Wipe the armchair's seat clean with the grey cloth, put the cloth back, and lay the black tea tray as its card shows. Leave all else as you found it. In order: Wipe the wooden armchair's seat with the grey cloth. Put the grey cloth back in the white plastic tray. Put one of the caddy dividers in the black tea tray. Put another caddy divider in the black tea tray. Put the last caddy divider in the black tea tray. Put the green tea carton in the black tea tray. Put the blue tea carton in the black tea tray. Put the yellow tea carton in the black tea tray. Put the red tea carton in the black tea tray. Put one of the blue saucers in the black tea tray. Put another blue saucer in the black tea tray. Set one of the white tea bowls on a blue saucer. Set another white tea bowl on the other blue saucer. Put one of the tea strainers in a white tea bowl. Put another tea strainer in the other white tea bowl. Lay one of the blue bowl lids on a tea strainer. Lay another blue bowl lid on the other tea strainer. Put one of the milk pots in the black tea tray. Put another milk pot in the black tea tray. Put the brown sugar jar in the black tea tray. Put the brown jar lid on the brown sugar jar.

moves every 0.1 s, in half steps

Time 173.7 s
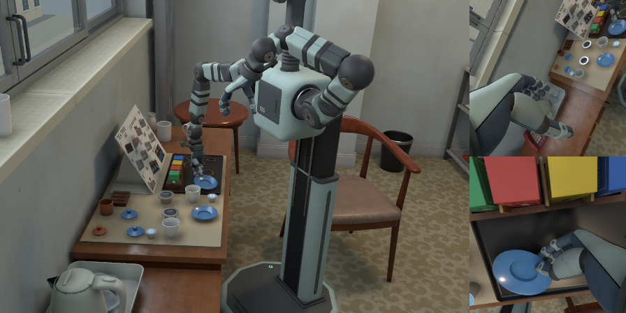C525 R472757736541552425471585544003t513531605i520546606m504546605r492536547e475640753 L510623587516598494591482463070t513502605i517419605m503419605r489419602e581581547

Rt500494499i500507499m500507500r500499502
Rt500496500r500499504
Ri500504500m501504501r500499504
R500500500m501501501r500499505
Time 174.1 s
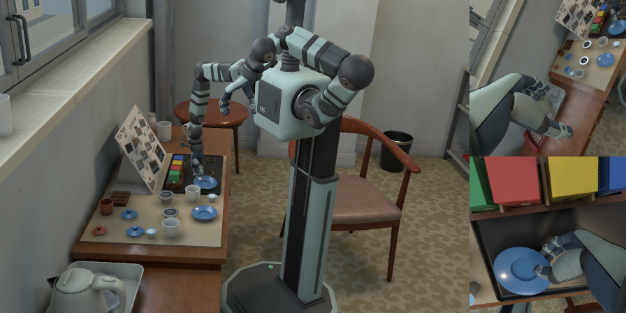C525 R472757736541552425471585544014t512526604i520552605m504553605r492535550e475640753 L510623587516598494591482463070t513502605i517419605m503419605r489419602e581581547

R495502510r500499505
R490504518
R486494523
R489480524
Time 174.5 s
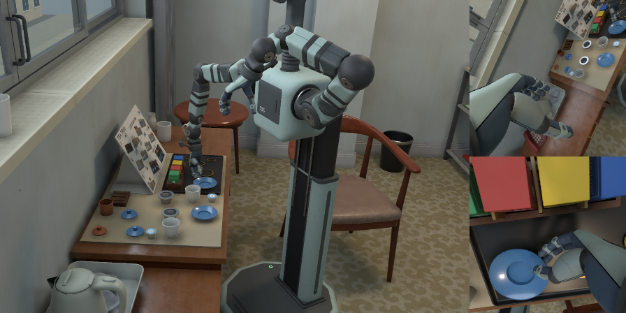C525 R470757739541552425471585544014t512526605i520553605m505553605r492534555e475641753 L509623587516598494591482463070t513502605i517419605m503419605r489419602e581581547

R491466520501500502500
R496460509
R501472502
hold
